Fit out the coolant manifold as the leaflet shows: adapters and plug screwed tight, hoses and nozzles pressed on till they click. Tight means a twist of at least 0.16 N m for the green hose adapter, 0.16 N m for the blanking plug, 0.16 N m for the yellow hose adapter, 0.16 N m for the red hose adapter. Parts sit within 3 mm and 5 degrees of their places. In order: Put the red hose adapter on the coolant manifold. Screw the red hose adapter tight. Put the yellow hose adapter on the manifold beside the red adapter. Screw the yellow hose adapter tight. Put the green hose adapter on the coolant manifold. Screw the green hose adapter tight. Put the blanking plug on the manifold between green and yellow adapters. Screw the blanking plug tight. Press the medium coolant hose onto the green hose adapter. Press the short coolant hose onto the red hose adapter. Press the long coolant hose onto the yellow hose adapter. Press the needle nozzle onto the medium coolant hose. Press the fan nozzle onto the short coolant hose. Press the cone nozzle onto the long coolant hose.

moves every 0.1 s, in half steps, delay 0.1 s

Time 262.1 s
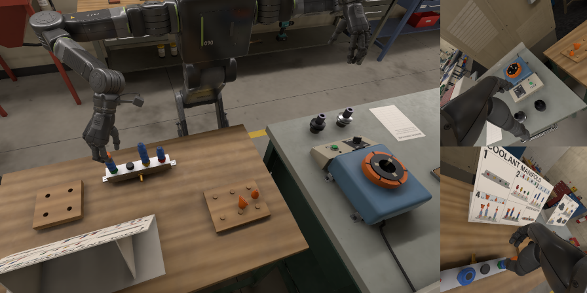C551 R428656364500600500469500405034t515522624i524572625m506572625r490540566l479539559e376600439 L613604441500600500468500595096t515512623i521394624m504394625r487393622l472396602e637595524

R615500449500508500500e579464382
R615500453500506500500
R614496456500506500500
R614498461500506500500
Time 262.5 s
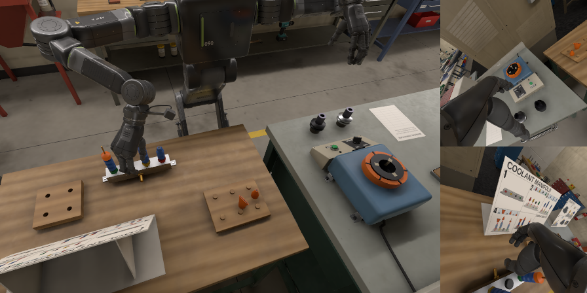C551 R450656354500600500464500407034t515522624i524572625m506572625r490540566l479539559e391593416 L613604441500600500468500595096t515512623i521394624m504394625r487393622l472396602e637595524

R615498464499508498500
R617500468500506500500
R618498470500506500500
R619500473498506501500e619492447
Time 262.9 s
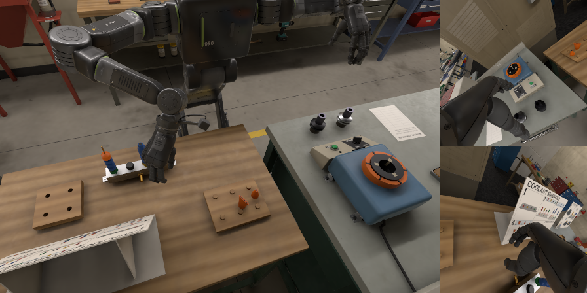C551 R473656347500600501460501409034t515522624i524572625m506572625r490540566l479539559e411591400 L613604441500600500468500595096t515512623i521394624m504394625r487393622l472396602e637595524

R619498478497508499500e618496456 Le499498503
R617500483497508499500
R618500485499506498500
R617514488500506500500
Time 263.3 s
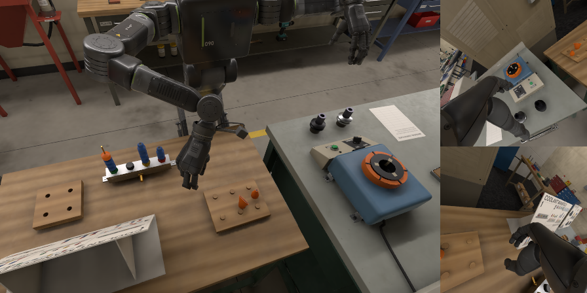C551 R497656343500600500455500411034t515522624i524572625m506572625r490540566l479539559e435590392 L613604440500600500468500595096t515512623i521394624m504394625r487393622l472396602e637595524

R615520488500506500500
R608540492500506500500
R598554494499506498500
R577572496497506499500
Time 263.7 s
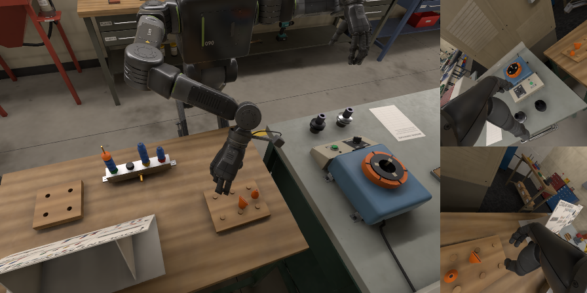C551 R520661340500600501451500413034t515522624i524572625m506572625r490540566l479539559e460595390 L613604440500600500468500595096t515512623i521394624m504394625r487393622l472396602e637595524

R551578497497506499500
R526570499
R511550500499504498500
R502530499
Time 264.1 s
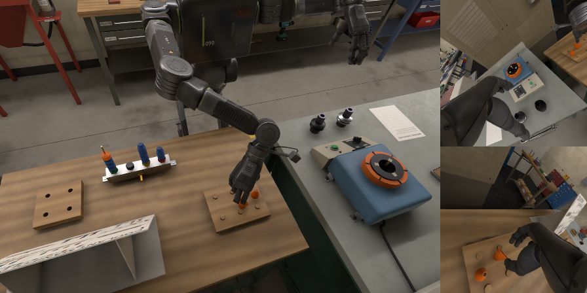C551 R532675340500600501448500415034t515522624i524572625m506572625r490540566l479539559e475605393 L613604440500600500468500595096t515512623i521394624m504394625r487393622l472396602e637595524

R498520501
hold
hold
hold
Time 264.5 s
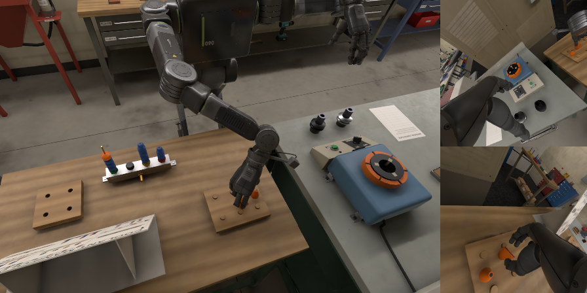C551 R533680340500600500447501415034t515522624i524572625m506572625r490540566l479539559e477608394 L613604440500600500468500595096t515512623i521394624m504394625r487393622l472396602e637595524

hold
hold
R496498502
R493496503
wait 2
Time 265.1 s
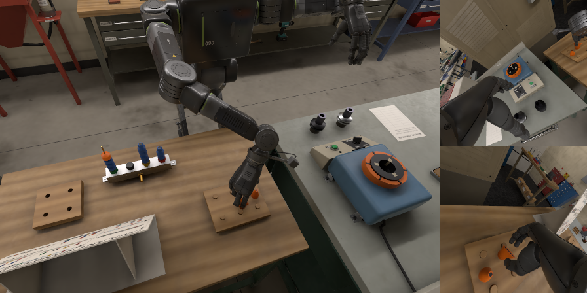C551 R532680340500600500447500415034t515522624i524572625m506572625r490540566l479539559e477608394 L613604440500600500468500595096t515512623i521394624m504394625r487393622l472396602e637595524

hold
R498504501
R496512502
R496524500498502501500
R496532500
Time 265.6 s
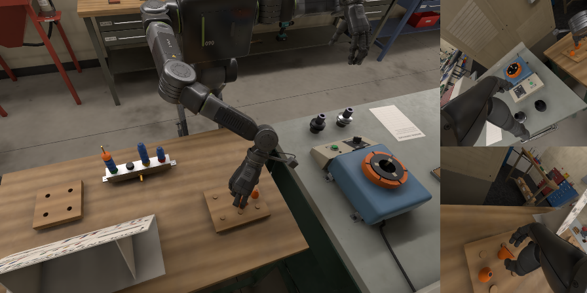C551 R532681340500600500447500415034t515522624i524572625m506572625r490540566l479539559e477609394 L613604440500600500468500595096t515512623i521394624m504394625r487393622l472396602e637595524

R496532502
R496524502500500500500
R496514502
R498506501
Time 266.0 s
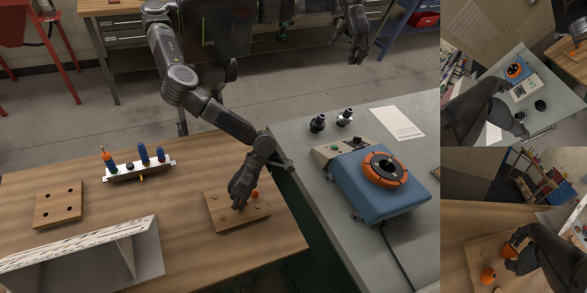C551 R532687340500600500446500416034t515522624i524572625m506572625r490540566l479539559e478612395 L613604440500600500468500595096t515512623i521394624m504394625r487393622l472396602e637595524

hold
hold
hold
R500498500
hold
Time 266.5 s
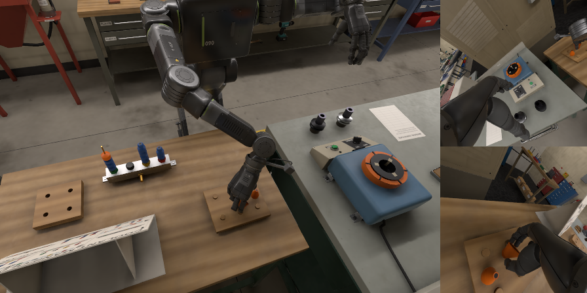C551 R532688340500600500446500416034t515522624i524572625m506572625r490540566l479539559e478613395 L613604440500600500468500595096t515512623i521394624m504394625r487393622l472396602e637595524

R502498499
hold
hold
hold
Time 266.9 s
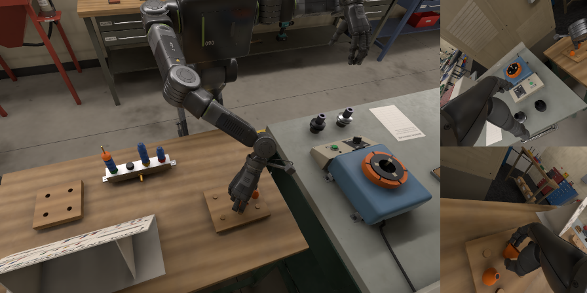C551 R533688340500600500446500416034t515522624i524572625m506572625r490540566l479539559e479613396 L613604440500600500468500595096t515512623i521394624m504394625r487393622l472396602e637595524

Rt500502500i500498500m500498500
Rt500508500i500493500m500492500
R498498501t500504500i500499500m500499500
Rt501517496i499493499m500493498r500501498l500501499
Rt500502500i500497500m500497500r500501500l500501500
Rt500502501l500500501
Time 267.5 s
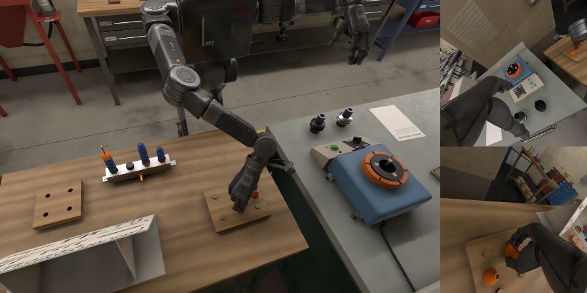C551 R533688340500600500446500416023t515530624i524568625m506567625r490540566l479539559e480613396 L613604440500600500468500595096t515512623i521394624m504394625r487393622l472396602e637595524

Rt500505499i500497499m500498499l501500500
Rt503523491i498490497m500491496r500500498l501500498
R497496503t505536481i497484494m499485492r500500497
R496484502500498500500t504531484m499485493l501500497
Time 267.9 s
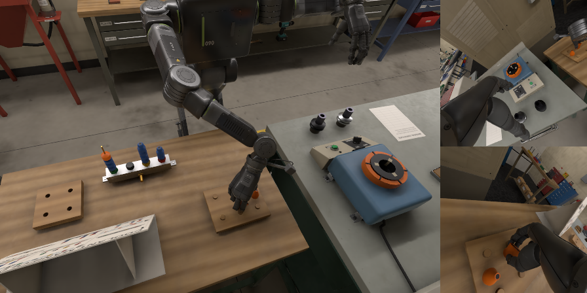C551 R533688340500600500446500416017t515533624i524565625m506565624r490541566l479539559e480613396 L613604440500600500468500595096t515512623i521394624m504394625r487393622l472396602e637595524

R495468502500494500500t504530486i498482494m499483493r500500497
R491442504501486497500t504528487r500500497l500500498
R484424509501480497500i499483494l500500498
R468408516500476500500t503526489i498485495m500485494r500500497l500500498
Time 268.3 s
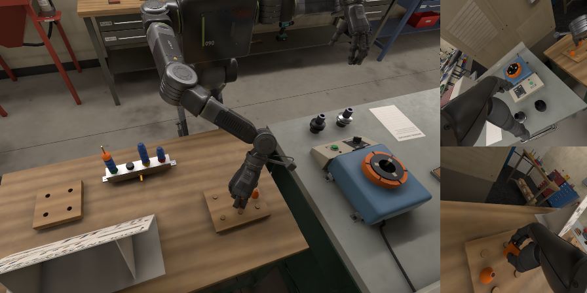C551 R532683340500600500450500413014t515535623i523565625m505564625r490541562l479539556e476609394 L613604440500600500468500595096t515512623i521394624m504394625r487393622l472396602e637595524

R451408528500474500500t503523490i498487495m500487494l500501498
R432416539500474500500t502521492i498488496m500488495r500501497l500501498
R420434546502472499500t502519493i499489497m500489495r500501497l500501498
R408454554503472501500l500501498
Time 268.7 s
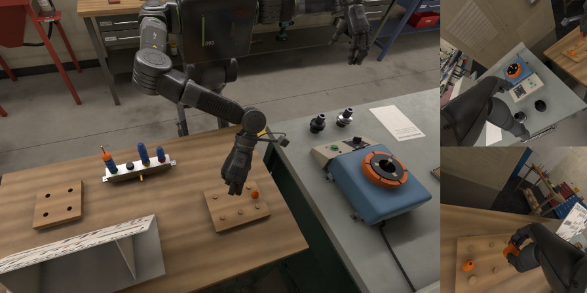C551 R524666344500600499466499406015t515535623i523565625m505564625r490541559l479540553e458596390 L613604440500600500468500595096t515512623i521394624m504394625r487393622l472396602e637595524

R402470556503472501500t502518493i498490497r500501498
R401482557500472500500i498491497m500490496l500501499
R401492559502472499500r499501499
R400498560502472499500
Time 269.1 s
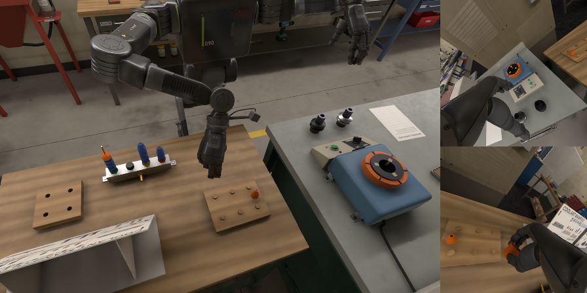C551 R506659355500600499484499401015t515534623i523564625m505564625r490542556l478541551e434590392 L613604440500600500468500595096t515512623i521394624m504394625r487393622l472396602e637595524

R398500561503472501500t502519493i499490497
R399498558500472500500
R399500558500474500500
R399500558500474500500
